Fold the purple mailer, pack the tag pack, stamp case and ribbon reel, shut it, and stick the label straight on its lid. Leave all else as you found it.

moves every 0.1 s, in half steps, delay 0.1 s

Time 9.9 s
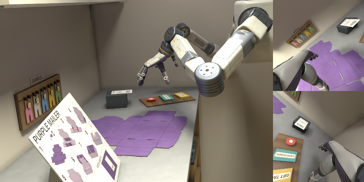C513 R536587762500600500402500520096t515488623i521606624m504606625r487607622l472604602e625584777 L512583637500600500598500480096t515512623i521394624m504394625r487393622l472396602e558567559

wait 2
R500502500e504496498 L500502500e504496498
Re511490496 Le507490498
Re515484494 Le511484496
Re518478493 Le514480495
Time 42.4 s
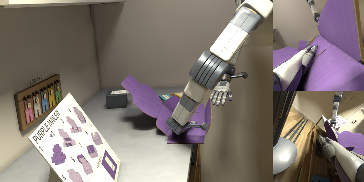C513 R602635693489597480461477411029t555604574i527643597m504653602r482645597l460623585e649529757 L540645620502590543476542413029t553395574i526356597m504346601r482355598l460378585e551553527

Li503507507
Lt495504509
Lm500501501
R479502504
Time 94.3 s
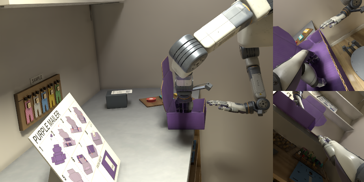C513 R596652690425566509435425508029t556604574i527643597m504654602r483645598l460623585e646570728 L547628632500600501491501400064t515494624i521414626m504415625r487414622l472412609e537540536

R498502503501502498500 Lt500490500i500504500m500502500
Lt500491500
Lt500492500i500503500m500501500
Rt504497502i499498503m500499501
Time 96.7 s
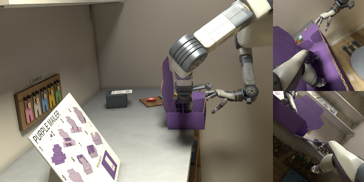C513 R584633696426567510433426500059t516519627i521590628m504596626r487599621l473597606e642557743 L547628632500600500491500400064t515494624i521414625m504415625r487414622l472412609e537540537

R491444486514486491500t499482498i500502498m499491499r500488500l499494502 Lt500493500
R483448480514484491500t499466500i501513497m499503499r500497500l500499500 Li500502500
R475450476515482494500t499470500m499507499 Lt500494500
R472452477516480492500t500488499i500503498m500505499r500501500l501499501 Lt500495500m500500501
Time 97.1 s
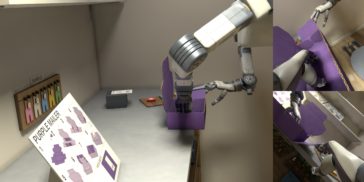C513 R583622693430571510429431485069t515507625i521592626m504590626r487593622l472594607e643547749 L547628632500600500491500400064t515494624i521414625m504415625r487414622l472412609e537540537

R472456474518482493500t500498499i500499499m500502499r500499500 Li500501501
R470462467518482496500m501499500l500498501 Lt500496501
R466468462517482498500l499501500
R464470461517480498500t500502500i500498500m500498501r500499500l499499500
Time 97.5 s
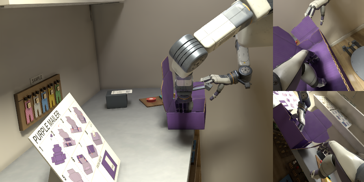C513 R578614687431572510430436468076t515501624i521592625m504593625r487593622l473593608e641541753 L547628632500600501491501400064t515494624i521414626m504415625r487414622l472412609e537540536

R462474461516482499500t500505500i500497500r500497500e479498504 Lt500493500i500502500m500501500
R463482462514482501500t500513501i500493501m500496500 Lt500489500i500505500m500502500
R463488462513482502500t501521499i500489500m500494499 Lt500486500i500506500
R465492466513484502500t500499500i501500500m500499500r500499500l500502500
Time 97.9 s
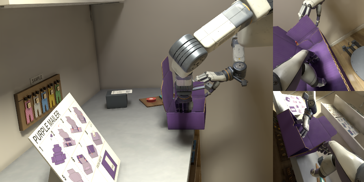C513 R571609680430571509435441453063t515510625i521586626m504590625r488591622l473588609e638541754 L547628632500600501491501400064t515494624i521414626m504415625r487414622l472412609e537540537

R464494468515484504500m500499500r500497500 Lt500488500i500505500
R464496471516484502500t499493500i500504500m500496500r500494500l499500500
R464496471516484502500t500498500i500502500m500497500r500497500l500499500 Lt500489500
R464496471515482504500i500501500r500499500
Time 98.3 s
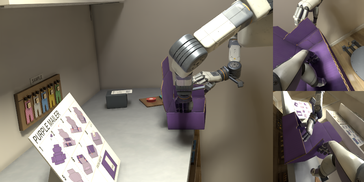C513 R564607673427568508442445440061t515509625i520583626m504586625r488586622l472589609e634544753 L547628632500600500491500400064t515494624i521414625m504415625r487414622l472412609e537540537

R461502468516480505500t500503500i501500500m500499500r500498500l500497500 Lt500490500i500504500
R457512470519478504500t500508500i501498500m500498500r500498500l500498500 Lm500501500
R456522472522478504500t501514499i501496500m500496500
R460532477524478501500t500498500i501504500m500499500
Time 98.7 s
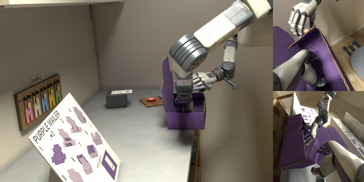C513 R557608668424565506453451426053t515514625i520579625m504584625r488584622l472586609e630546751 L547628632500600500491500400064t515494624i521414625m504415625r487414622l472412609e537540537

R469532484521480496500i501506500
R478528493519482492500i501507500 Lt500491500
R484526501517484490500i501504500
R487524500517486490500t500501500m500499500r500499500l500499500e473492502
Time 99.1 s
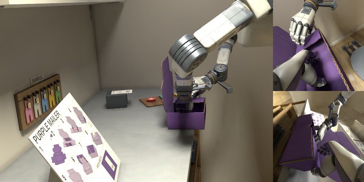C513 R552613665425565505462464415059t515510625i521585625m504583625r488584622l472586609e624548750 L547628632500600500491500400064t515494624i521414625m504415625r487414622l472412609e537540537

R486522502516486489500t500504500i500498500r500498500l500498500
R488520503515486486500t501512499i500493500m500497500r500497500l500497500
R489520504515486486500i500493500r500495500l500496500 Li500504500
R489520504515486486500t500506500i500494500m500497500r500495500l500496500
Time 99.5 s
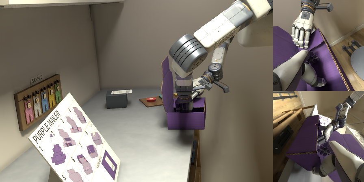C513 R550617665429570506469476408052t515516624i521584625m504581625r488582622l472583609e619547750 L547628632500600500491500400064t515494624i521414625m504415625r487414622l472412609e537540537

R489520504514488485500t501506500i500493500m500497500r500495500l500495500
R488518506512488484500t501507499i500493499m500496499r500496500l500496500 Lt500492500
R490516507510488483500t501509499i500493500m500496500r500496500l500496500 Li500503500
R490516507509490484500t501511499i500494500m500496500r500496500l500497500
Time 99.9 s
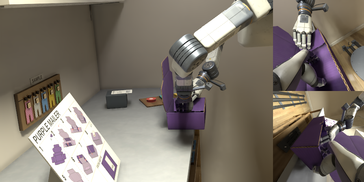C513 R549621666435576506476487404043t515520624i520578625m504577625r488576622l472577609e613543751 L547628632500600500491500400064t515494624i521414625m504415625r487414622l472412609e537540537

R491514506508490486500t501511498i500494500m500496500l500497500
R492512504507492488500t501512497i500493499m500495499r500496500l500496500 Lt500493500
R493512502506494489500t502513497i500492499m500495499r500496500l500496500 Lt500494500i500502500
R493512502506494489500t502513498i500492499l500497500 Lm500500501
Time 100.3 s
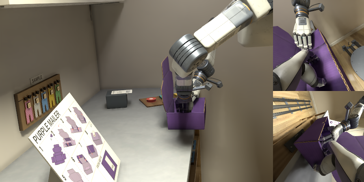C513 R549623667442581506481494402032t515526623i520573625m504571624r488571622l472573609e605538752 L547628632500600500491500400064t515494624i521414625m504415625r487414622l472412609e537540537

R494514505504496491500t502513497i500493499m500497500r500498500l500498500 Lt500495500
R496518509t502515497i500494499m500497500r500498500l500497500 Li500501501
R497518510500500497500t502515496i500493499m500496500r500497500 Lt500496501
R498514509t502514496i500492498l500497500
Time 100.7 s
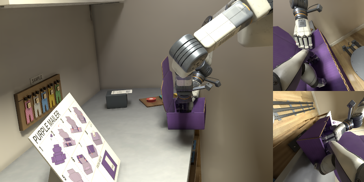C513 R548625669445583507483497401022t514531623i520569624m504567624r488568622l472569609e601536751 L547628632500600501491501400064t515494624i521414625m504415625r487414622l472412609e537540537

R497510510t503515496i501489498m500496499r500498500 Lt500497500
R499508512i501487497m500495498r500498500l500498500 L499524494t500493500i500503500
Rt503516495m500494498 Lt501488500i500505500m501502500
R498506509i500485497
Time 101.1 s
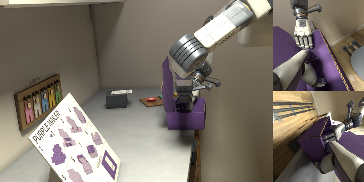C513 R549624669445584506483497401020t515534622i521570625m504567624r488565622l472567609e602536752 L547628632500600501491501400064t515493624i521414626m504415625r487414622l472412609e537540537

Rt503516495m500493498 Lt500489500
R497504508t503517494i500484496 Lt500490500i500505500
Lt500491500i500504500m500501500
R498502506t503518493i499483495m501492497 Lt500492500
Rt503519493i499482495 Lt500493500
Rt503522491i499480494m500489496r500497500l500498500 Li500503500
